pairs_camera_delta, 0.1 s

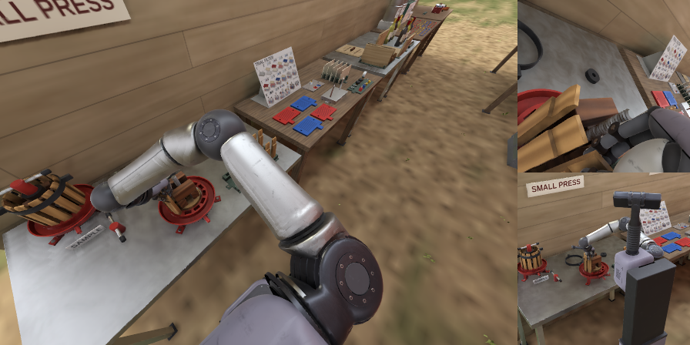R -315 80 582, 0 60 80, 22 -78 58, 4, tips 13 30 104, 20 47 105, 5 47 105, -9 36 46. Base. Head -40 52. Camera 712, 0 -61 -79

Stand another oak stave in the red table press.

position x=+0 y=+2 z=+3 rotation rx=+0.0 ry=-0.1 rz=+0.0 grip=-4 thumb thumb_x=+0 thumb_y=+4 thumb_z=-1 index index_x=-1 index_y=-2 index_z=-1 middle middle_x=+0 middle_y=-2 middle_z=-1 ring ring_x=+0 ring_y=+0 ring_z=+0 | base forward=+0 left=+0 turn_left=+0.0
